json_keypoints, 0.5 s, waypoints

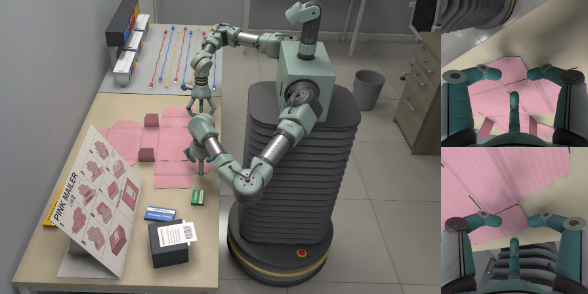R 424 -110 28, 0 22 -98, -84 -54 -11, 47, tips 0 -31 133, 27 16 132, -27 16 133. L 405 227 29, 2 -22 -98, -5 97 -22, 47, tips 0 31 132, 27 -16 132, -27 -16 132. Base. Camera 339 1412 1105, 0 -77 -64, -100 -2 3
{"right": {"points": [424.1, -135.3, 145.6, 451.5, -91.6, 32.3, 395.6, -127.4, 24.6], "thumb": [0.0, -31.1, 132.6], "index": [27.5, 16.2, 132.2], "middle": [-27.1, 15.5, 133.0]}, "left": {"points": [402.3, 253.0, 145.9, 402.8, 259.2, 21.5, 406.4, 194.1, 36.2], "thumb": [0.0, 31.1, 132.4], "index": [27.3, -15.9, 132.4], "middle": [-27.3, -15.9, 132.4]}, "base": [0.0, 0.0, 0.000]}

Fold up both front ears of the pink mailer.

{"right": {"points": [420.9, -135.4, 140.7, 447.5, -92.4, 26.8, 391.1, -128.5, 19.9], "thumb": [0.0, -31.2, 132.6], "index": [27.6, 16.2, 132.1], "middle": [-27.2, 15.6, 133.1]}, "left": {"points": [399.4, 253.0, 140.9, 399.3, 260.9, 16.5, 403.0, 194.7, 30.7], "thumb": [0.0, 31.1, 132.3], "index": [27.6, -16.0, 132.6], "middle": [-27.6, -16.0, 132.6]}, "base": [0.0, -0.1, 0.000]}
